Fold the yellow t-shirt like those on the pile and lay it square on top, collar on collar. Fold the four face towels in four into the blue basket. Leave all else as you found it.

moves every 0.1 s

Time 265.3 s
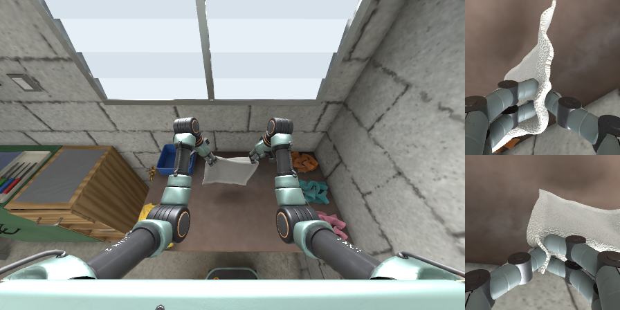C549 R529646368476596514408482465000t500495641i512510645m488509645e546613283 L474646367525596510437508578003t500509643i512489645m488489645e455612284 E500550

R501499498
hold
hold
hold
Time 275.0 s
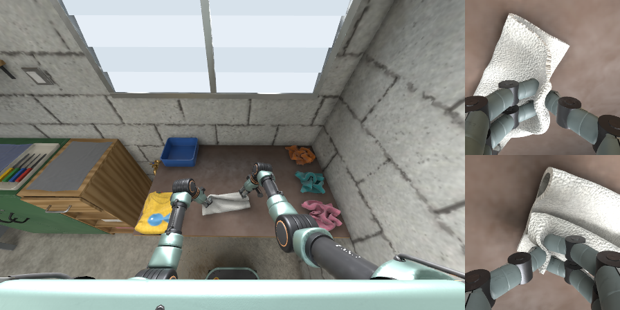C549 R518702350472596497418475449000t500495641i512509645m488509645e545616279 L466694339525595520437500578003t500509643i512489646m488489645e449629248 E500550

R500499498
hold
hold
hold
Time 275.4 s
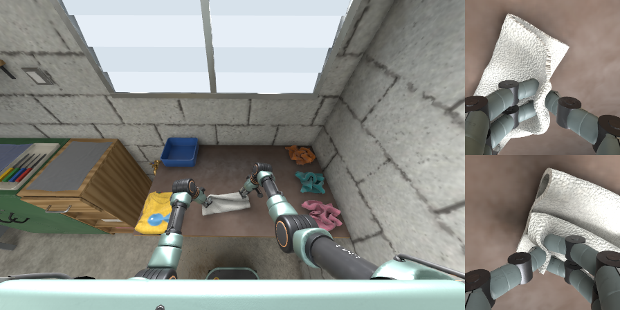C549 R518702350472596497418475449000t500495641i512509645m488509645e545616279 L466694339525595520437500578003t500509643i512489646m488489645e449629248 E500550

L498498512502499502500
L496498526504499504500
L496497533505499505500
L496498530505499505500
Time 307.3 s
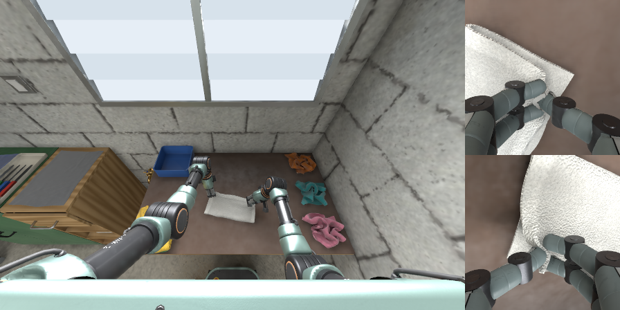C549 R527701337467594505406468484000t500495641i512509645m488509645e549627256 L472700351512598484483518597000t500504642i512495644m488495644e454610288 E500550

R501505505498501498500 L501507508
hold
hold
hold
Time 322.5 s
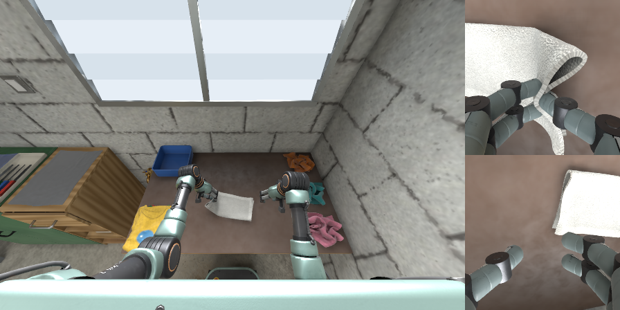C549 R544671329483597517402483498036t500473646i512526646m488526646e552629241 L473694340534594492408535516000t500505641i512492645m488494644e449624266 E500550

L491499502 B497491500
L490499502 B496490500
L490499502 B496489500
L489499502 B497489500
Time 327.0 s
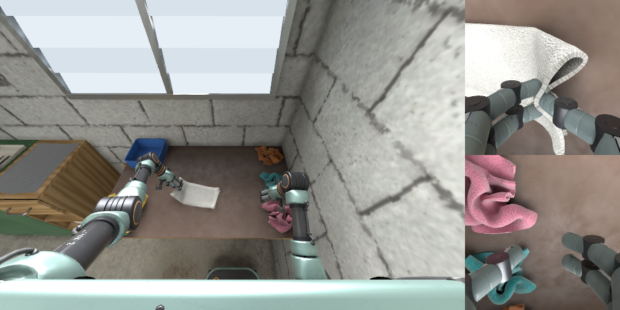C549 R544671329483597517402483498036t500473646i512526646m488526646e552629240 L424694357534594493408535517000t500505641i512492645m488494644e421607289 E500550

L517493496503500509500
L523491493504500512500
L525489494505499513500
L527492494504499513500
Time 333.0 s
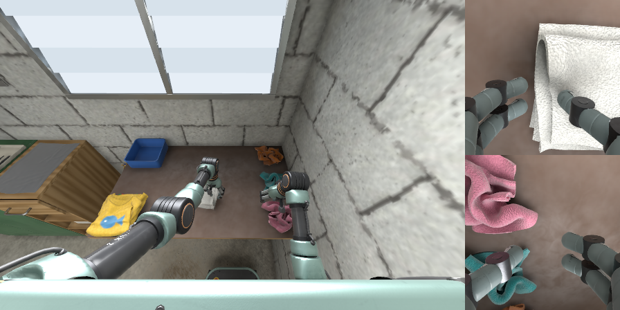C549 R544671329483597517402483498036t500473646i512526646m488526646e551629240 L476700349503598483402506517028t500523646i512478647m488478647e458608288 E500550

L501486498501500496500t500503500i500497500m500497500
L492483499503499496500t500503500i500496500m500496500
L480480501506499497500i500497500
L474478502507500498500
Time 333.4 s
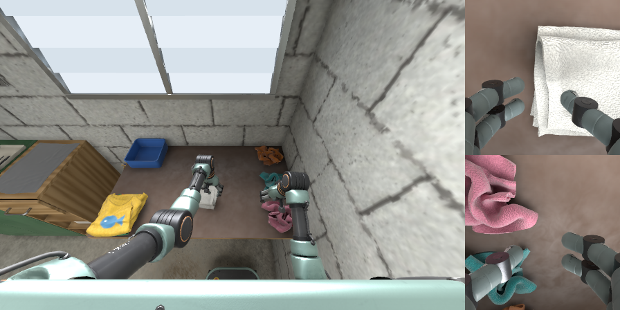C549 R543671329483597517402483498036t500473646i512526646m488526646e551629240 L473694349508599487402510517035t500526646i512475647m488474647e456615280 E500550

L472479502507500498500t500503500i500497500m500498500
L466486504506500496500
L458495504505499495500i500498500
L453499505505499495500
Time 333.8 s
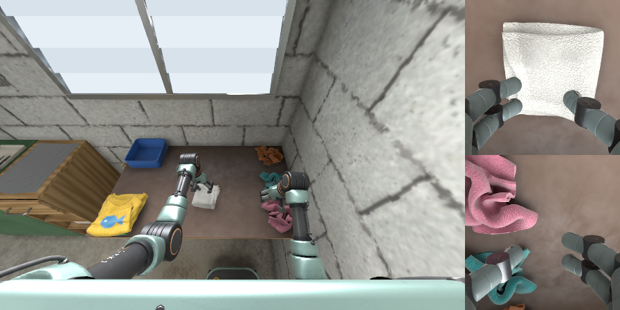C549 R543671329483597517402483498036t500473646i512526646m488526646e551629241 L459688351513599496403514517039t500529646i512472647m488473647e447620275 E500550

L456499505505500496500
L473499502503500497500
L490499500
hold
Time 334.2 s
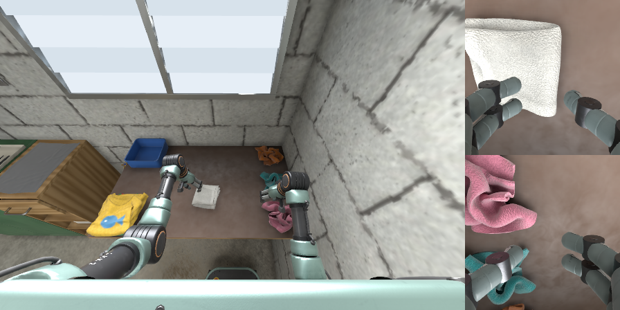C549 R544671329483597517402483498036t500473646i512526646m488526646e552629241 L448688353518598500403518518040t500529646i512472647m488473647e438621273 E500550

hold
hold
hold
L500500499
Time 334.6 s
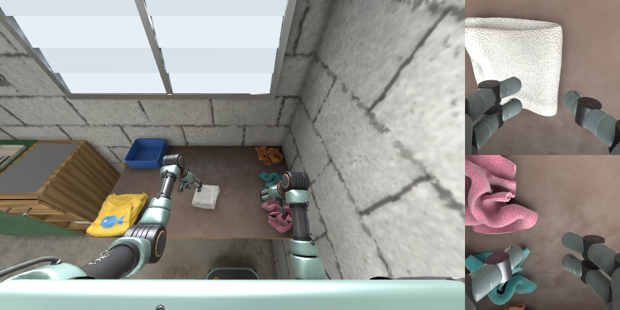C549 R544671329483597517402483498036t500473646i512526646m488526646e551629241 L447688353518598500403517518040t500529646i512472647m488473647e438621274 E500550

L501500499
hold
hold
hold
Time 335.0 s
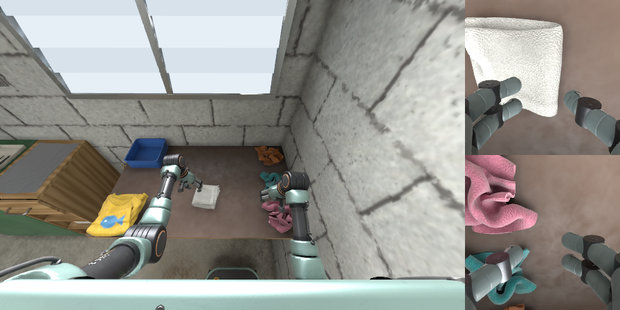C549 R544671329483597517402483498036t500473646i512526646m488526646e552629241 L448689353518598500403517518040t500529646i512472647m488473647e438621274 E500550

L499509500499499499500
L499519500498498497500
L498523500497497495500
L499522501498497495500
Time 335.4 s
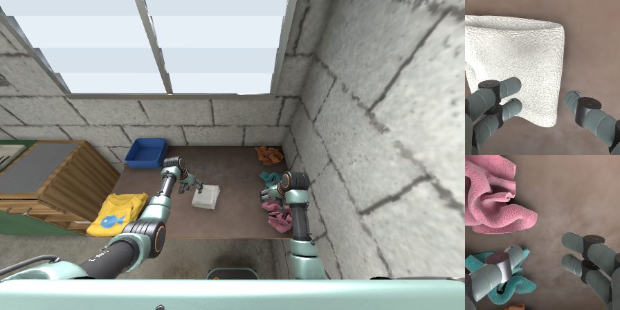C549 R544671329483597517402483498036t500473646i512526646m488526646e552629241 L448695353521598498403522515040t500529646i512472647m488473647e437619277 E500550

L500519500499498497500
L501517499499499497500
L502514499
L501512498500500498500
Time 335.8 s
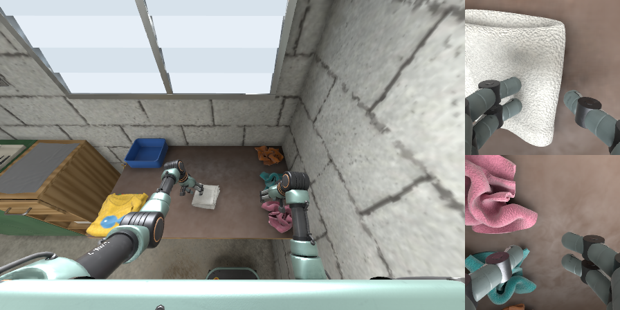C549 R544671329483597517402483498036t500473646i512526646m488526646e552629241 L448703354526597496404526512040t500529646i512472647m488473647e436616282 E500550

L502507498
hold
hold
L500499499m500499499
hold
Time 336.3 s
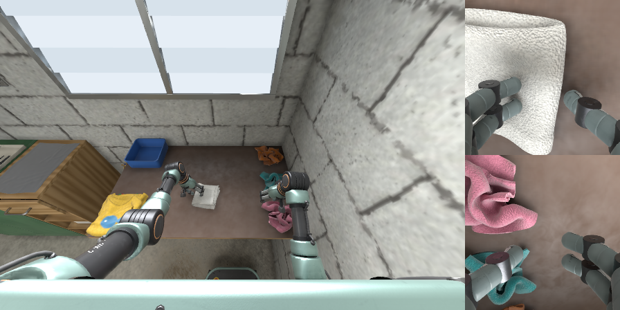C549 R544671329483597517402483498036t500473646i512526646m488526646e552629241 L448705353527596496405527512040t500529646i512472647m488473647e436615283 E500550

hold
L500499499
L500500499
L501501499
L501501499
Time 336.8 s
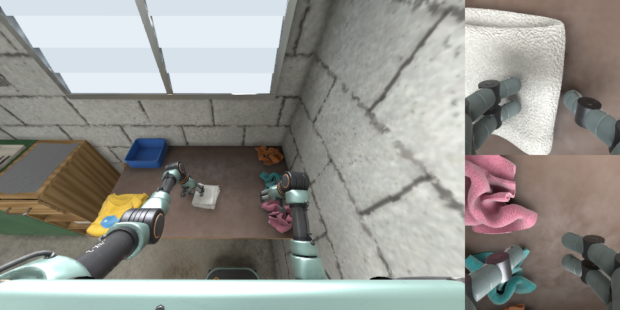C549 R544671329483597517402483498036t500473646i512526646m488526646e552629241 L448706354527596496405527512040t500529646i512472647m488472646e436615284 E500550

L502502499
hold
L502501498m500500501
hold
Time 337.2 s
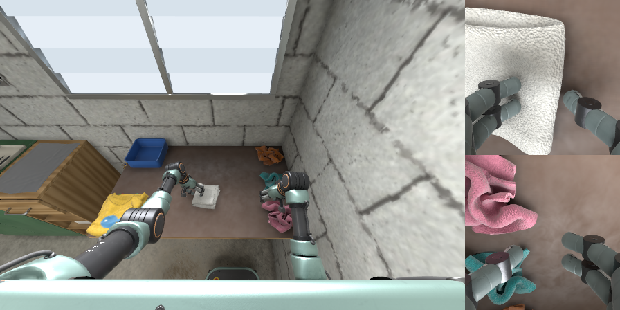C549 R544671329483597517402483498036t500473646i512526646m488526646e552629241 L448706354526596497404527512040t500529645i512472647m488472647e436615284 E500550

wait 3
Lt500501500
hold
Li500500499
hold
L501501499t500498501i500502500m500502500
L500501499500500501500t500497500i500503500m500504499
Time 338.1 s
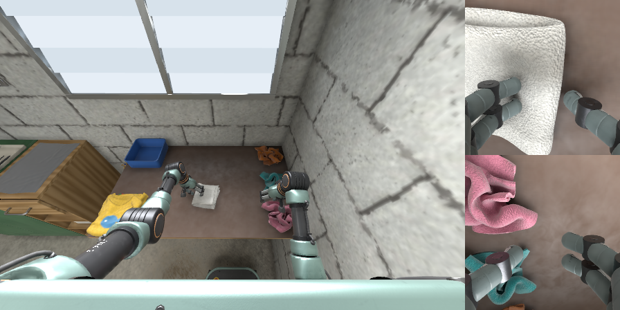C549 R544671329483597517402483498036t500473646i512526646m488526646e552629241 L448706354526596497404526512039t500528645i512472646m488473647e436615284 E500550

L500501499501500502500t500490498i500508499m500509498
L500501499501500503500t500482494i500516496m500516495
L498500499501500503500t500480493i500517495m500517495
L497500499501500504500t500479491i500520493m500520493
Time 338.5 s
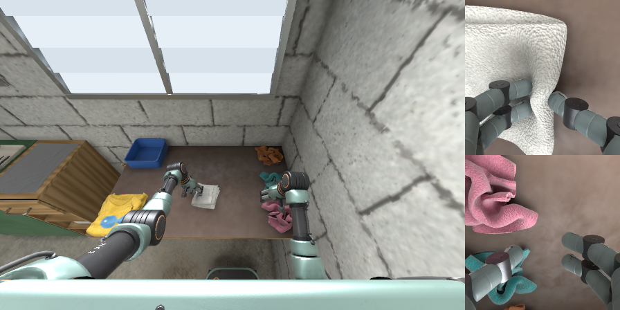C549 R544671329483597517402483498036t500473646i512526646m488526646e551629241 L448706354522597498403522513010t500511640i512484643m488485643e437615283 E500550

L497501499501500504500t500487495i500514496m500514496
L497502499502500504500t500493498i500509498m500509498
L497502499502500503500t500496500i500507499m500507499
L496502499501500504500i500507499
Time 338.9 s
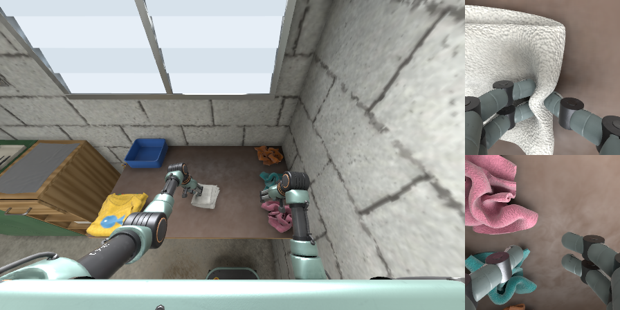C549 R543671329483597517402483498036t500473646i512526646m488526646e551629241 L447706354518598500402518513007t500510641i512486644m488487644e438617282 E500550

L496502500501500504500t500494498i500509498m500509498
L495502500501500504500t500492497i500510497m500511497
L495503500501500504500t500489495i500513496m500513496
L495503500t500485493i500516495m500516494
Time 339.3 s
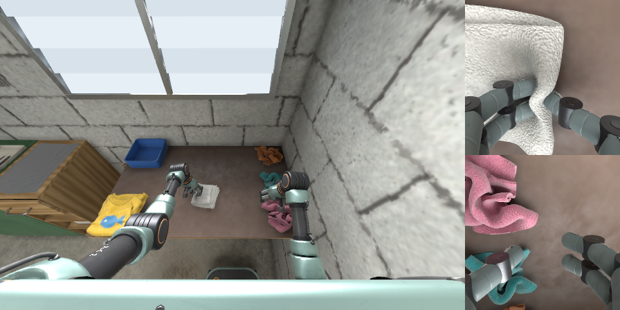C549 R543671329482597517402483498036t500473646i512526646m488526646e551629242 L447706355514599501402514513006t500509642i512486644m488487645e438617281 E500550

Lt500482490i500519493m500519492
L494502500t500480488i500521491m500521491
Lt500480488i500522491m500522491
Lt500480488
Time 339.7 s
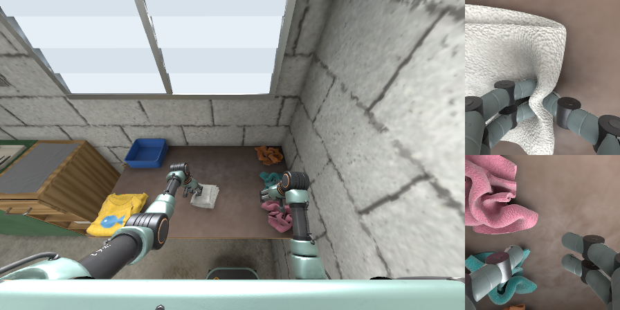C549 R543671329483597517402483498036t500473646i512526646m488526646e551629241 L446706355514599501402514513003t500508642i512487645m488488645e439617281 E500550

Li500522491
Lt500479487m500522490
hold
Li500522490
L495502499
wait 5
L499494499
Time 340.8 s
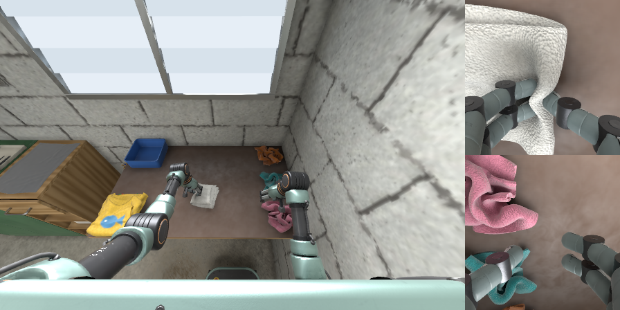C549 R543671329483597517402483498036t500473646i512526646m488526646e551629241 L446706355514599501402513513003t500508642i512487645m488489645e439617281 E500550

L500488499500500502500
L502484498
L504481499500499502500
L507477501500499502500
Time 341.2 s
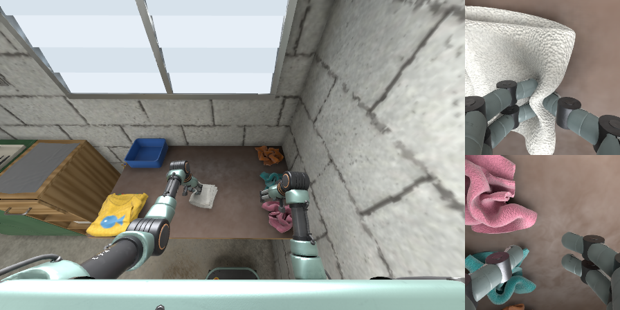C549 R544671329483597517402483498036t500473646i512526646m488526646e552629240 L448700354511599501401511513002t500508642i512488645m488490645e441619277 E500550

L510472505501499502500t500478487
L510471507501498502500i500521490
L509471507501498503500
L509471507501498503500
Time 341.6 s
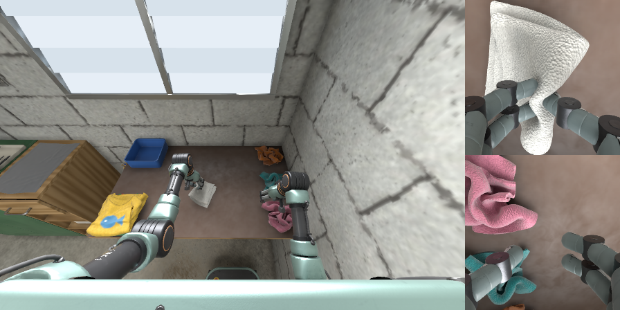C549 R544671329483597517402483498036t500473646i512526646m488526646e551629241 L451689357508600502401508511002t500508642i512488645m488490645e444619277 E500550

L508470508502498502500
L501469512502498501500m500521490
L493467516502498500500i500521490
L488466519503498500500
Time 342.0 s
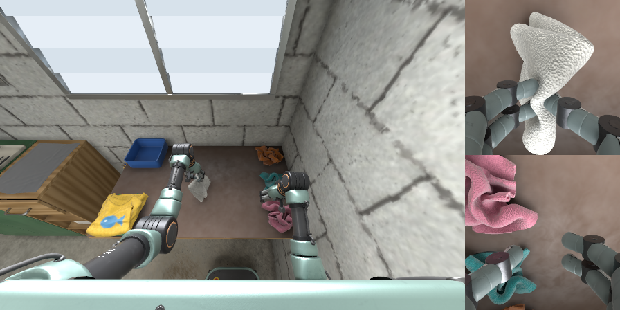C549 R544671329483597517402483498036t500473646i512526646m488526646e551629241 L452676362506600505400506508002t500509642i512489645m488490645e445617280 E500550

L487466520503497500500
L488466519502497500500
L488465519503497500500i500521490
L489466519503498500500
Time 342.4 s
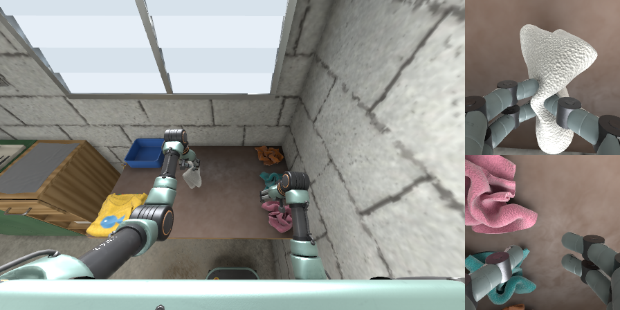C549 R544671329483597517402483498036t500473646i512526646m488526646e552629240 L447662371506599510400505505002t500509642i512489645m488490645e442613286 E500550

L488465519503498500500
L488466519503497500500
L489468518503497500500
L493479511
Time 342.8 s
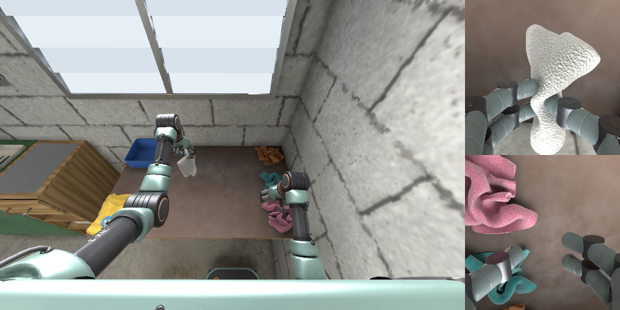C549 R544671329483597517402483498036t500473646i512526646m488526646e552629240 L442649380506599514400505501002t500509642i512489645m488490645e439607293 E500550

Li500521490
hold
hold
hold
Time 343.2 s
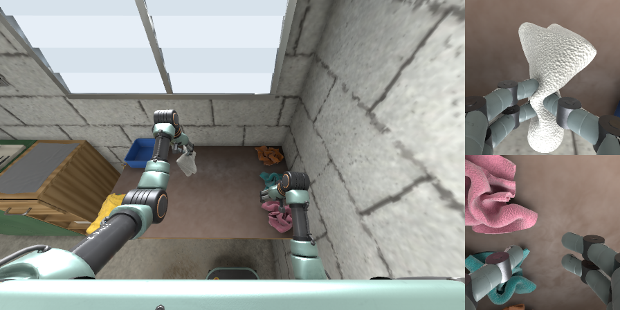C549 R544671329483597517402483498036t500473646i512526646m488526646e552629240 L441647381505599514400505501002t500509642i512489645m488490645e438606294 E500550

hold
hold
hold
hold
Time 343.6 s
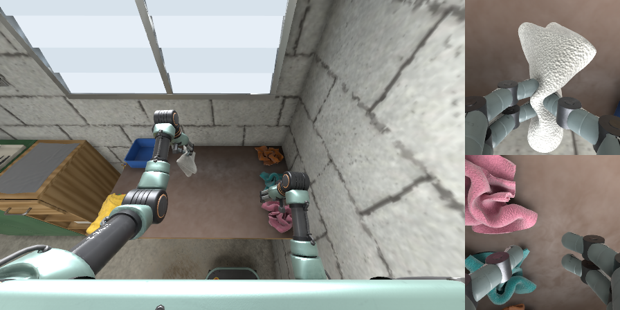C549 R544671329483597517402483498036t500473646i512526646m488526646e552629240 L441647381505599514400505501002t500509642i512489645m488490645e438606294 E500550

hold
hold
hold
hold
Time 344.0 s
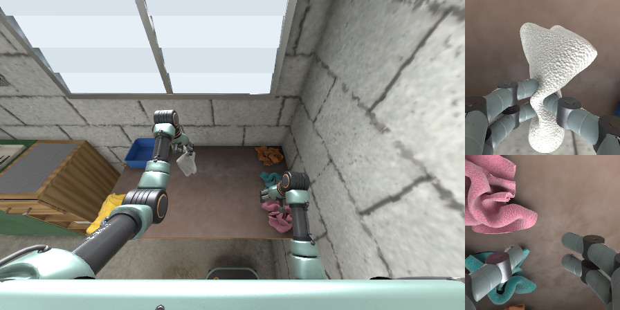C549 R544671329483597517402483498036t500473646i512526646m488526646e552629240 L441647381505599514400505501002t500509642i512489645m488490645e438606294 E500550

hold
hold
hold
hold
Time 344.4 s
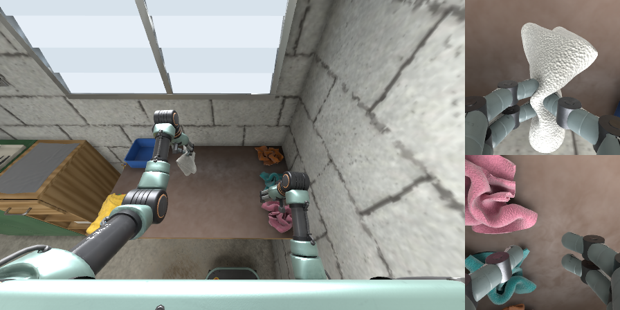C549 R544671329483597517402483498036t500473646i512526646m488526646e552629240 L441647381505599514400505501002t500509642i512489645m488490645e439606294 E500550

hold
hold
hold
hold
